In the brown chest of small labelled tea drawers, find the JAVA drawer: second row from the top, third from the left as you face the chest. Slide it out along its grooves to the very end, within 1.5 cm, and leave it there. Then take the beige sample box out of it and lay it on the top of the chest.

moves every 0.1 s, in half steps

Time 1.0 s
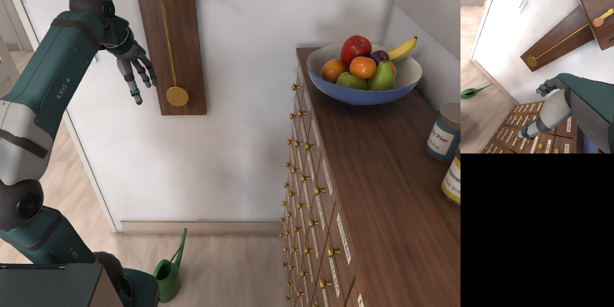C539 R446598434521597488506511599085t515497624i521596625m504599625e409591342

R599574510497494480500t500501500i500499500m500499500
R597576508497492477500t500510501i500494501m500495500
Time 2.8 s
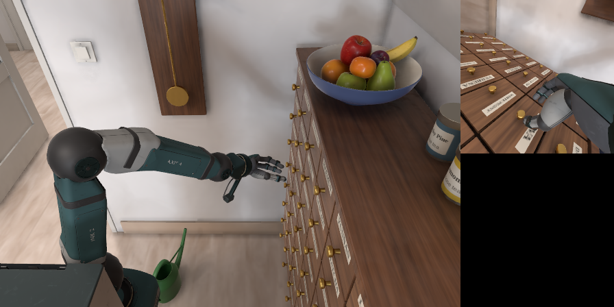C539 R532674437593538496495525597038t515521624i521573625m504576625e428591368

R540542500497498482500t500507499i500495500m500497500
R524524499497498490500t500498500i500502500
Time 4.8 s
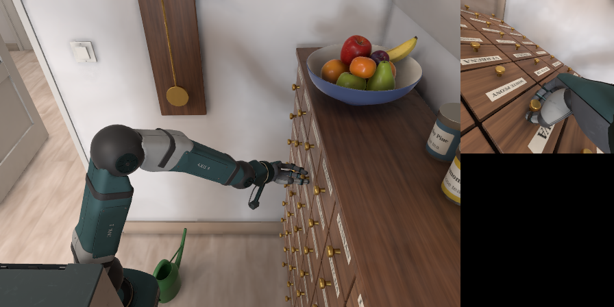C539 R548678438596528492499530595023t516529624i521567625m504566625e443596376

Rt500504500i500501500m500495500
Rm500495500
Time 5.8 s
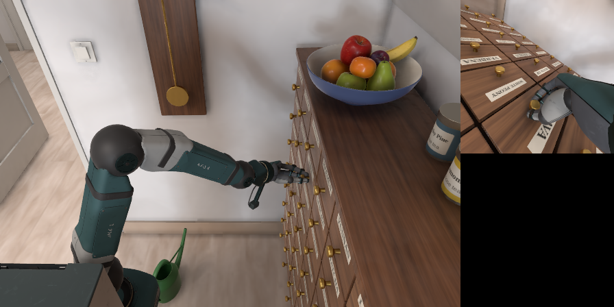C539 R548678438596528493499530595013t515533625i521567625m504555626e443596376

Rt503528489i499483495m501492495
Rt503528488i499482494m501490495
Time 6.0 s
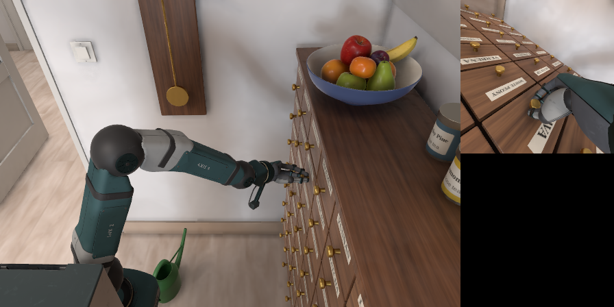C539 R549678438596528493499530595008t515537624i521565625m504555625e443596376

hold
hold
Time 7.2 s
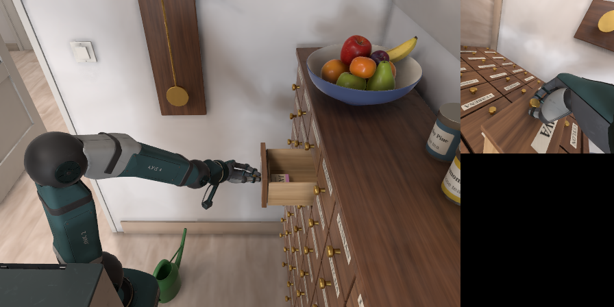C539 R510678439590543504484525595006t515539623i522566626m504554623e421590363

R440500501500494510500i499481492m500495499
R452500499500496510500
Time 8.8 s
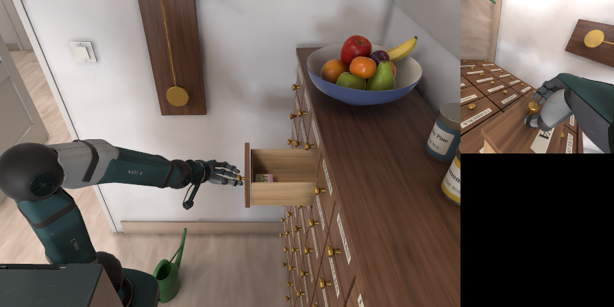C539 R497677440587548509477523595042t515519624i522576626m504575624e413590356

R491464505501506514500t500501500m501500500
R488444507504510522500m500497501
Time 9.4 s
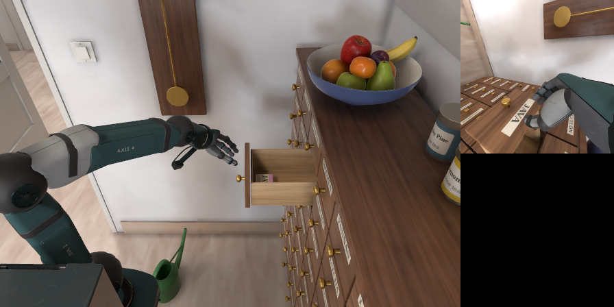C539 R496655441565576495496509599037t515521624i522572626m504573625e409590350

R551442501513550543500
R568466496513554540500
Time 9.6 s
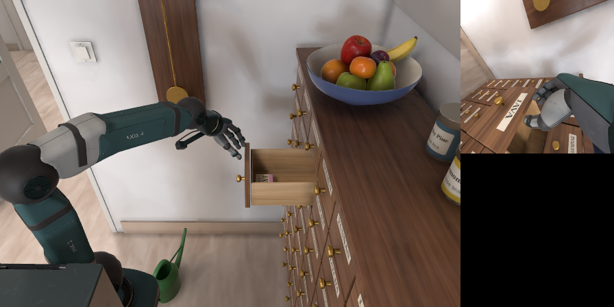C539 R501650441550586488515505599037t515521624i522572626m504572625e412590354

R575488493515556536500
R581510491516558533500
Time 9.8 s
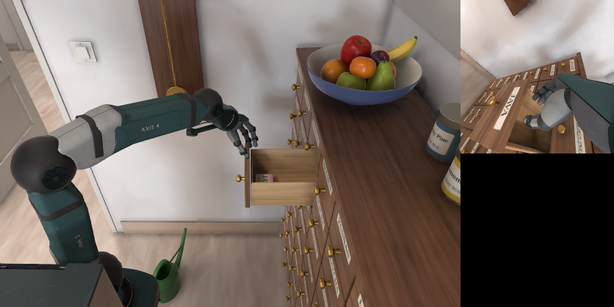C539 R507649440538591485530503595037t515521624i522572626m504572625e418590360

R584528488517558532500
R582540485515554529500
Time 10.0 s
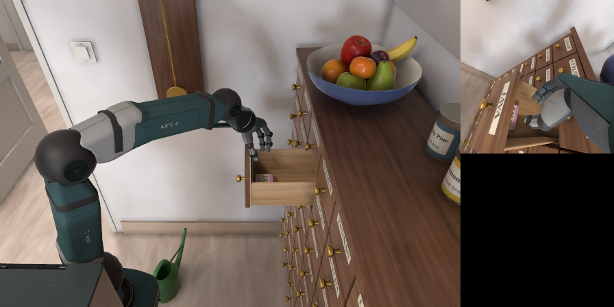C539 R517654439518597484555503584037t515521624i522572626m504572625e425591365

R573546484514550525500
R556542487511538517500
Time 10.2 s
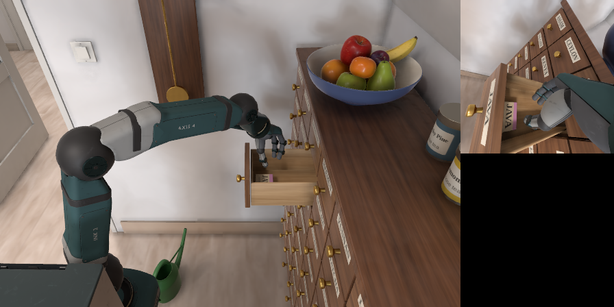C539 R523657438509599486566505575037t515521624i522572626m504572625e431592369

R537532489509526511500
R520516493
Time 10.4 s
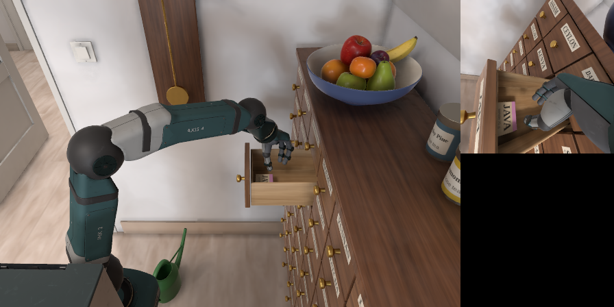C539 R527661437502599488573506568037t515521624i522572626m504572625e435593371

hold
R500500497500500500500
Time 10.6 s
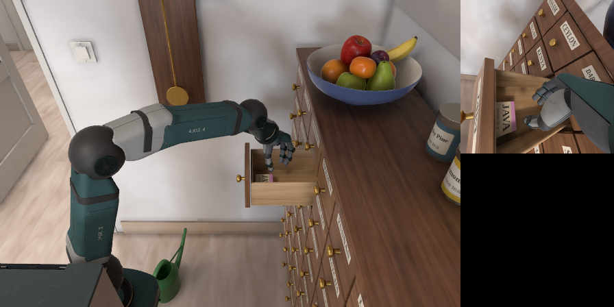C539 R528662437502599489574506567037t515521624i522572626m504572625e436593371

hold
hold
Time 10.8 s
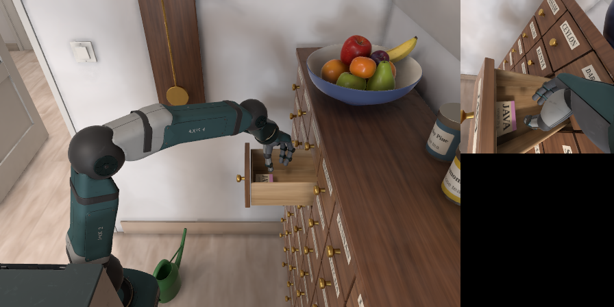C539 R528662437502599489574506567037t515521624i522572626m504572625e436593371

hold
Rt500497501i499505501m500496498
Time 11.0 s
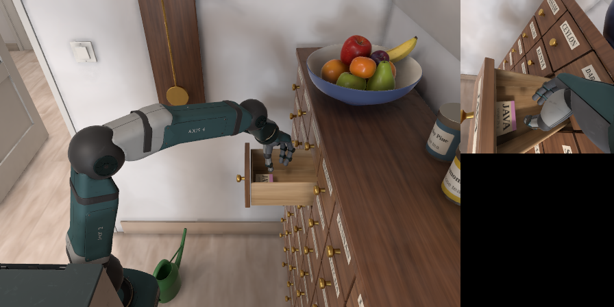C539 R528662437502599489574506567037t515521624i522572626m504572625e436593371

Rt500487502i498516502m501483487
Rt500476501i496524500m501473469
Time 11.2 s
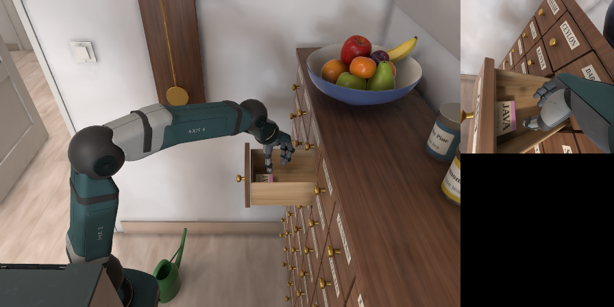C539 R528662437502599489574506567044t515513626i520584628m505560616e436593371

Rt500473498i495523497m502477461
Rt500480497i496517496m501489468
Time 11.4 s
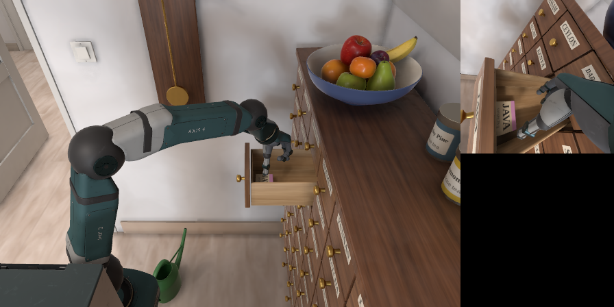C539 R528662437502599489574506567061t515495625i517599625m505544588e436593371

Rm501497483
Rm500499493
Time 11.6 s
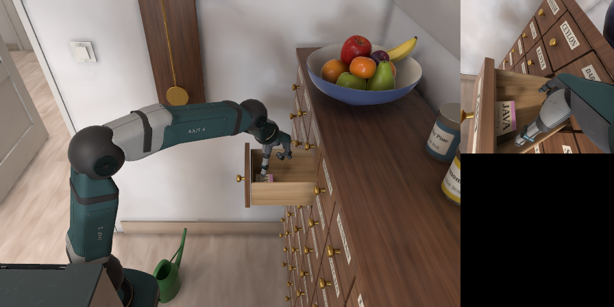C539 R528662437502599489574506567070t515489623i516605624m506543578e436593371

Rm500501495
hold
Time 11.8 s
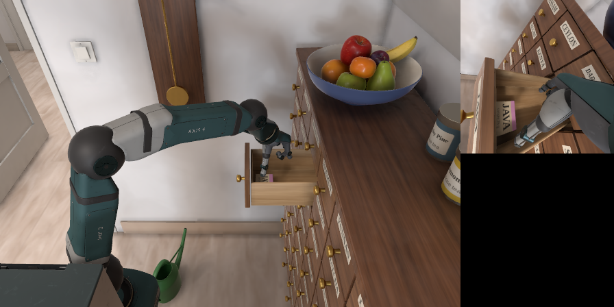C539 R528662437502599489574506567071t515488623i515605624m506543575e436593371

hold
hold
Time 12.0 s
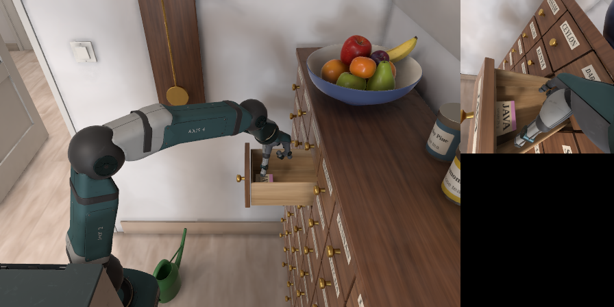C539 R528662437502599489574506567071t515488623i515605624m506544574e436593371

hold
hold
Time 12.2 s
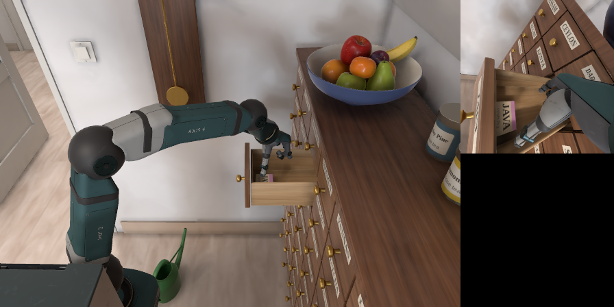C539 R528662437502599489574506567071t515488623i515605624m506544574e436593371

hold
hold
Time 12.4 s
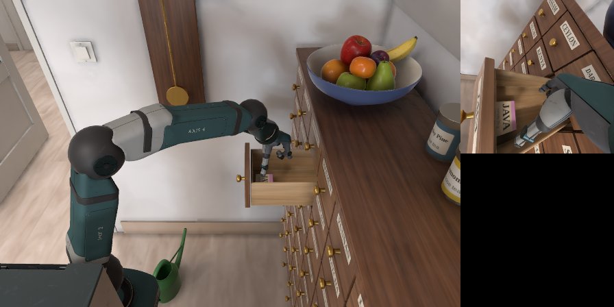C539 R528662437502599489574506567071t515488623i515605624m506544574e436593371

hold
R492520496t500503501i500497501
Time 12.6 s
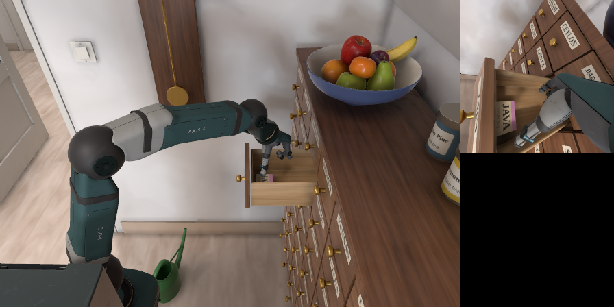C539 R527662437502599489574506567071t515488623i515605624m506544574e436593371

R485542491
R483550491i500498501
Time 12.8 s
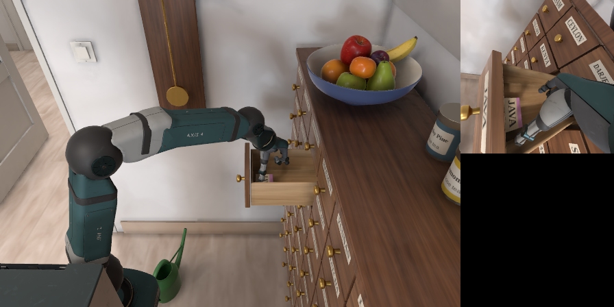C539 R525668435502599489574506567068t515490624i516603624m506544574e435593371

R484552492498500501500
R488548494
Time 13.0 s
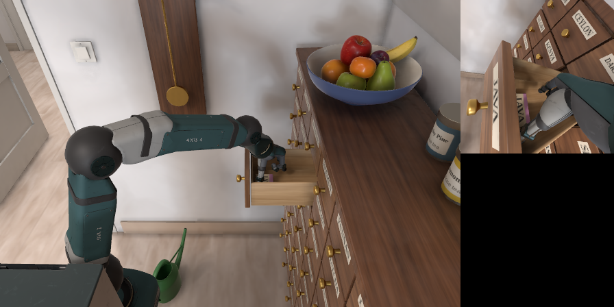C539 R524673435501599488574507567068t515491624i515603625m506544574e435593371

R494542495498500501500
R496534498
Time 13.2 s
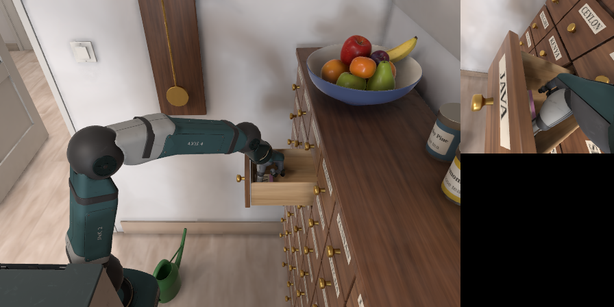C539 R523678434501599488574507567067t515491624i515603625m506544574e435593371

R498526504
R497514512500498500500
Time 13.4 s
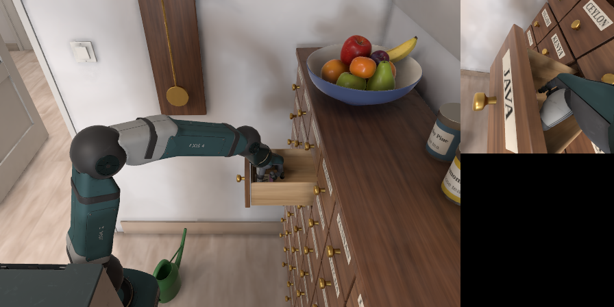C539 R523680435501599488574507567067t515491624i515603625m506544574e436594372

R496504521500496500500
R497500525500494500500
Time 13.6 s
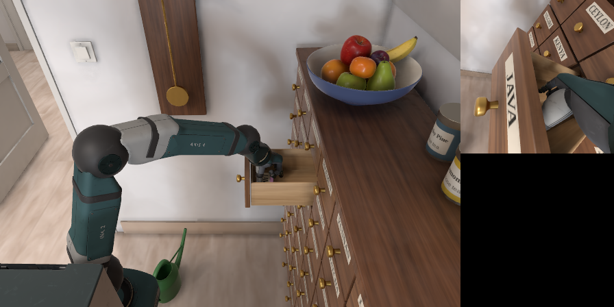C539 R523680437501599488572508569067t515491624i515603625m506544574e437594373

R497500525500494500500
R497500525500496500500
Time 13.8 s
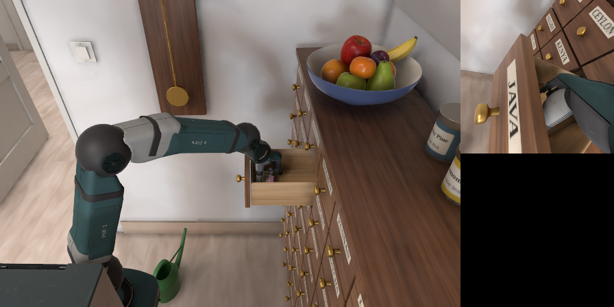C539 R522680440501599488571508570067t515491624i515603625m506544574e437594374

R497500522500496500500
R498500514
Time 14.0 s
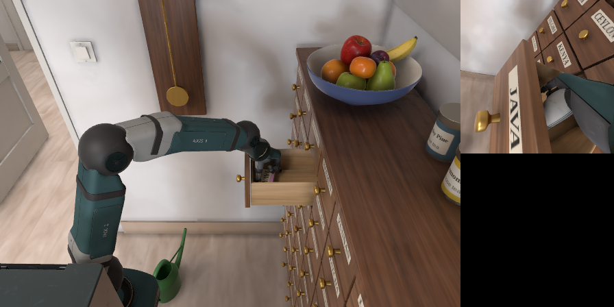C539 R522680442501599488570508571067t515491624i515603625m506544574e438595375

hold
R498500501
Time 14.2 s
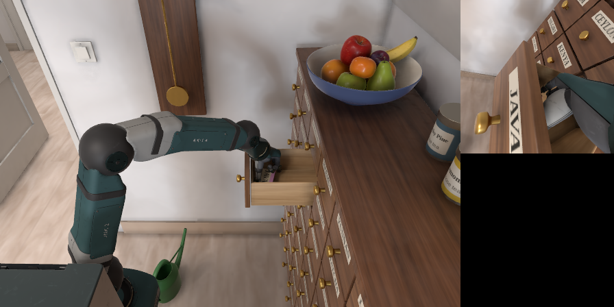C539 R522680442501599488570508571067t515491624i515603625m506544574e438595375

hold
Rt500501500i500499500
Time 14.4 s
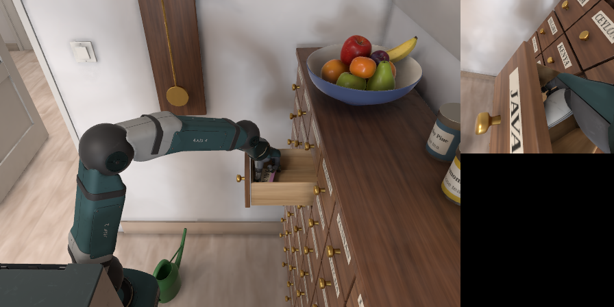C539 R522680442501599488570508571067t515491624i515603625m506544574e438595375

R497500500494492499500t500505501i500495501m500500499
R497502500490484497500t500510502i500491502m500500497
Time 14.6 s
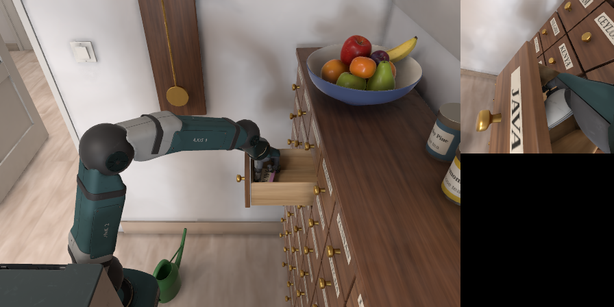C539 R522680442503599485567509574062t515494625i516599626m506544574e438595375

R497502500489480496500t500514502i500487503
R497502500488480497500t500499500i500501500m500500501
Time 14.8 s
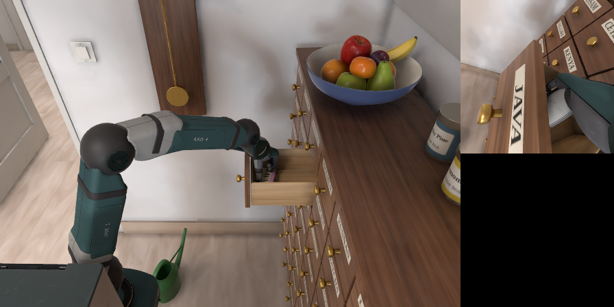C539 R522681442506598481561512578052t515502626i516593627m506544572e439595376

R497500500489482499500t500498500i500501500m500500502
R497500500490484497500t500503500i500495500m500500499
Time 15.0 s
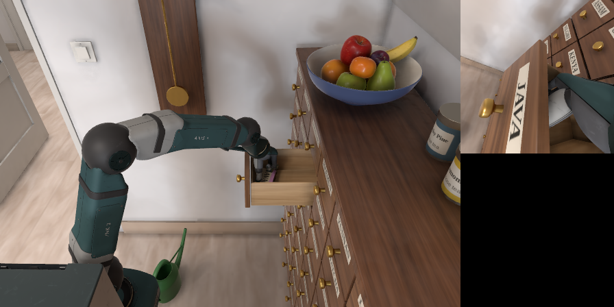C539 R522681442508597478556515582057t515498626i515595627m506544574e439595376

Rt500513501i500486501m500500497
Rt500497498i500504498m500500501
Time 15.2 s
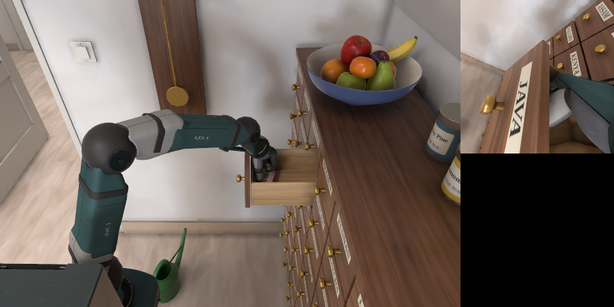C539 R521681442509597477554515583049t515503626i515589627m506544572e439595377

Rt500497500i500504500m500500502
Rt500503501i500497501m500500499
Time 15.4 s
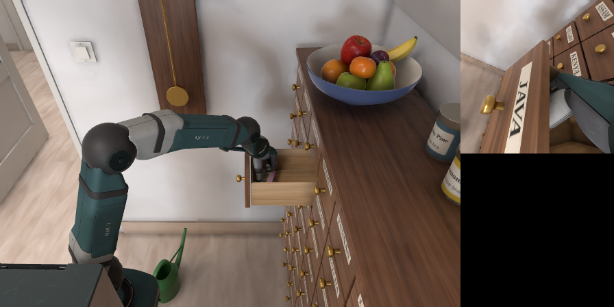C539 R521681442509597477554515583055t515499626i515595627m506544573e439595377

Rt501514501i501485501m500500497
Rt500498498i500503498m500500501
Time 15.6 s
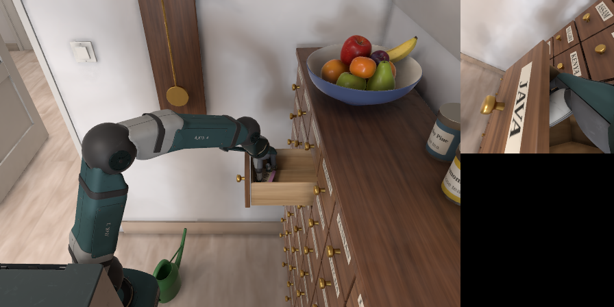C539 R521681442509597477554515583048t515503626i516589628m506544571e439595377

Rt500494499i500507499
Rt500499501i500500501m500500501
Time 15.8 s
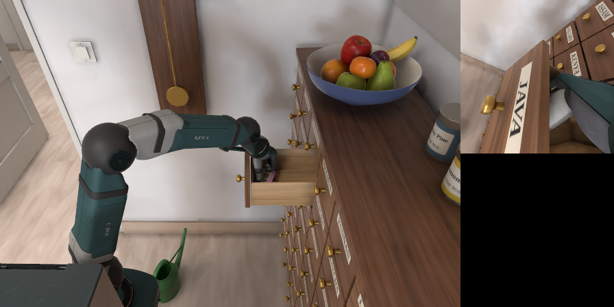C539 R521681442509597477554515583056t515499625i515596626m506544573e439595377

Rt500513500i500485500m500500497
Rt500516500i500483500
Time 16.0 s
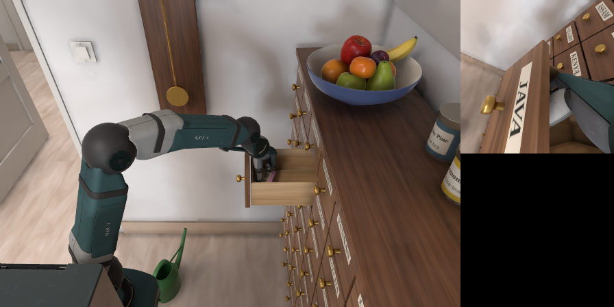C539 R521681442509597477554515583047t515504626i515588627m506544571e439595377

Rm500500497
R500498500m500500497
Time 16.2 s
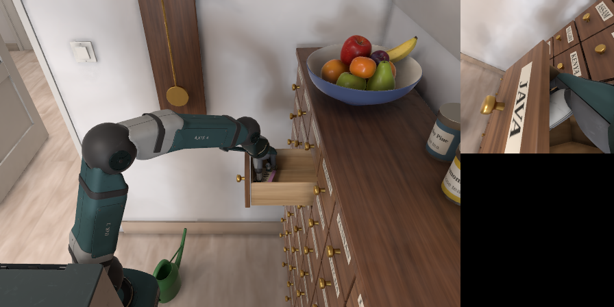C539 R521681442508597477554515583045t515506625i515589627m506544570e439595377

R504494499t501510500i501488500m500500497
R507486500i501487500m500500497
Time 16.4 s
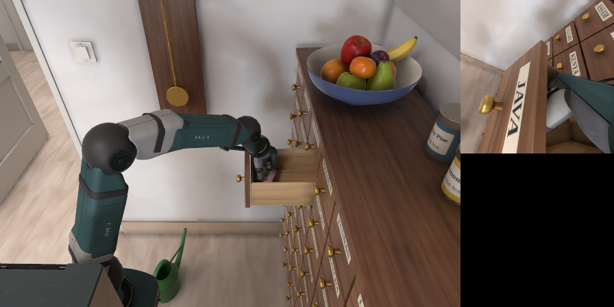C539 R522680442509597476554515583045t516506625i515588627m506544568e439595377

R510482500t500511500m500500497
R510484500
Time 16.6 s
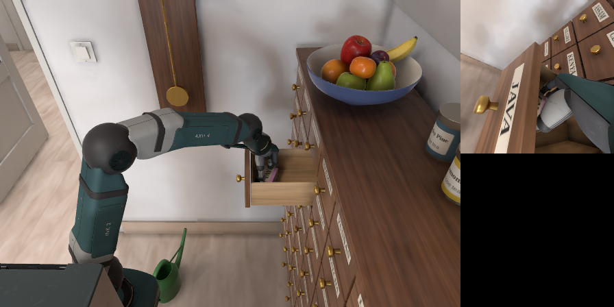C539 R523678442509597476554515583045t516506625i515588627m506544566e439595376

Rm501500497
hold
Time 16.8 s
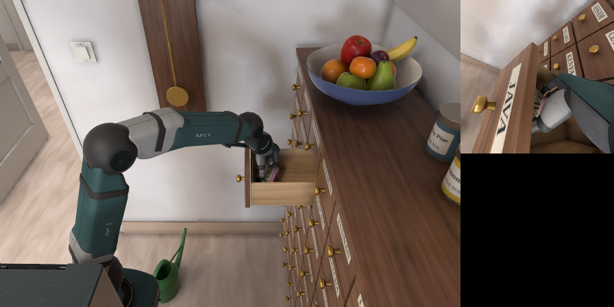C539 R523677442509597476554516583045t515506625i515588627m506544565e440595377

hold
R500496500m500501499
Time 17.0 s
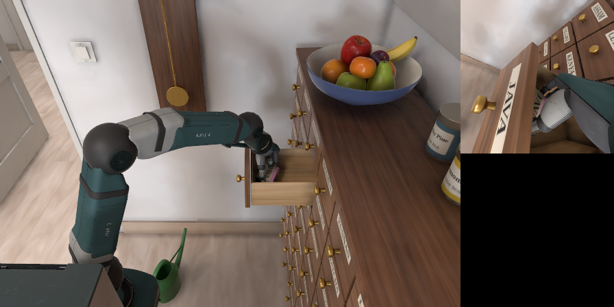C539 R523677442509597476554515583045t515506625i515588627m507544563e440595377

R500484500e500486500
R500470500e500468500
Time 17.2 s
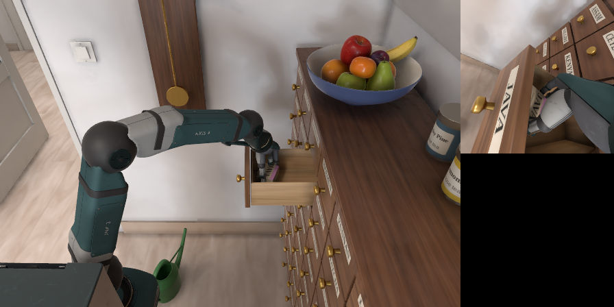C539 R523676442509597476554516583046t515506625i515588627m507545563e439594376

R500458500e500458500
R500450500e499458498
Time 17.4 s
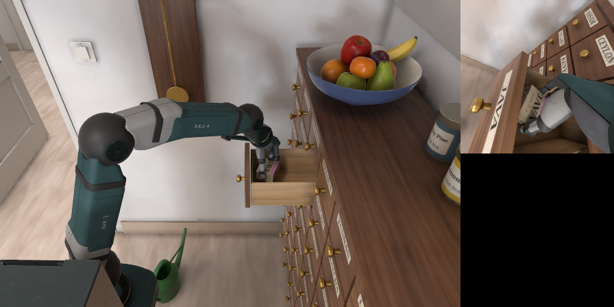C539 R523671442509597476554515583046t515506625i515588627m507545563e439590376

R500450500e499458498
R499454498e499458498
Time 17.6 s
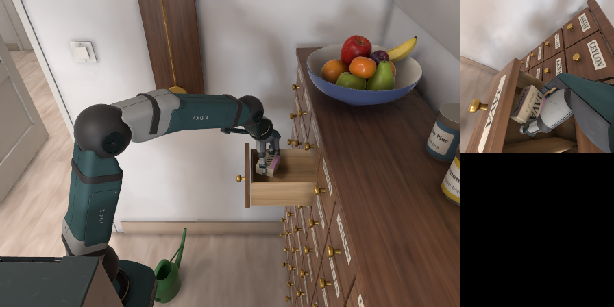C539 R523664442509597476554515583046t515506625i515588627m507545563e439585376

R500460500e500460500
R500460500e500460500
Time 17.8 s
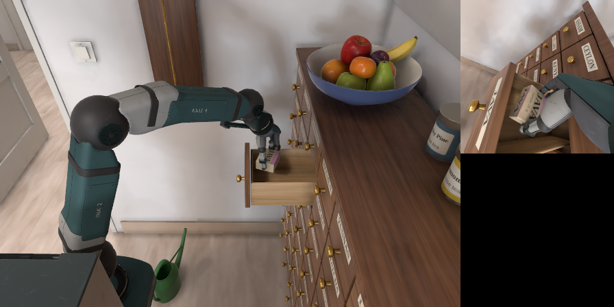C539 R523661442509597476554515583046t515506625i515588627m507545563e439581376

R500460500e500460500
R500460500e500460500
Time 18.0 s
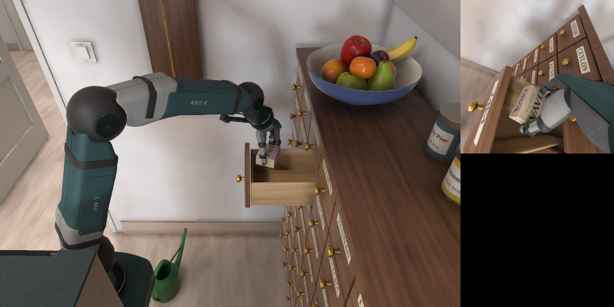C539 R523655442509597476554515583046t515506625i515588627m507545563e439576376

R500462500e500460500
R500470500e501460502
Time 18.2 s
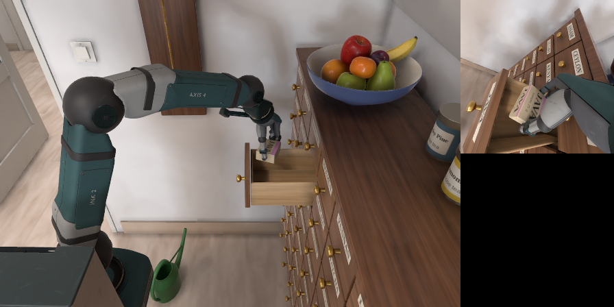C539 R523651442509597476554515583046t515506625i515588627m507545563e439572376

R500482500e504470502
R500494500
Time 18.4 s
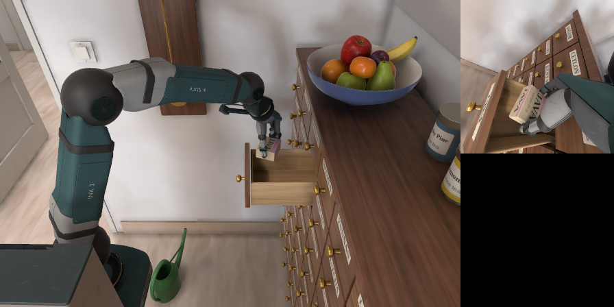C539 R523650442509597476554515583046t515506625i515588627m507545563e440568377

hold
hold
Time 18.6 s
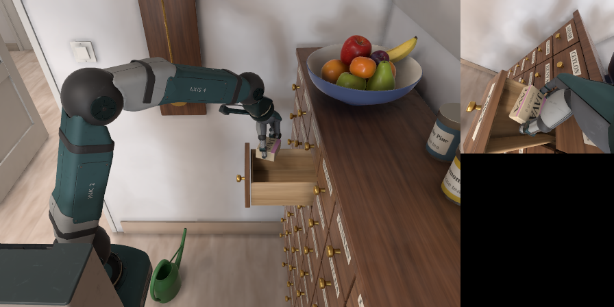C539 R523650442509597476554515583046t515506625i515588627m507545563e440568377

hold
hold
